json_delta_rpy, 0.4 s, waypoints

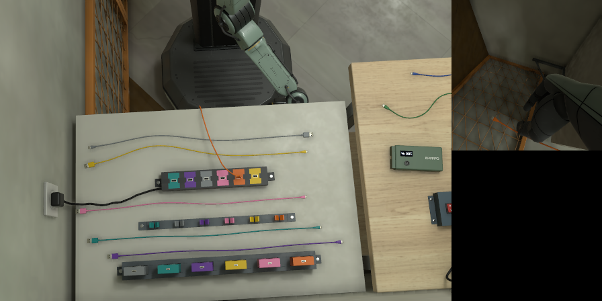R 386 -29 616, -29 -87 -39, 95 -32 1, 14, tips 19 33 149, 21 79 150, 8 52 90, -14 48 80. Base. Camera 797 -62 2269, -20 2 -98, 6 100 0

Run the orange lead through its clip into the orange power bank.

{"arm": {"position": {"x": -22.5, "y": -49.1, "z": -64.1}, "rotation": {"roll": 1.9, "pitch": -2.4, "yaw": 8.0}, "thumb": {"thumb_x": 0.0, "thumb_y": -0.4, "thumb_z": 0.1}, "index": {"index_x": -0.2, "index_y": 0.4, "index_z": 0.1}, "middle": {"middle_x": -0.1, "middle_y": 0.1, "middle_z": -0.2}, "ring": {"ring_x": -0.1, "ring_y": 0.7, "ring_z": -0.1}}, "base": {"forward": -0.1, "left": 0.0, "turn_left": 0.0}}
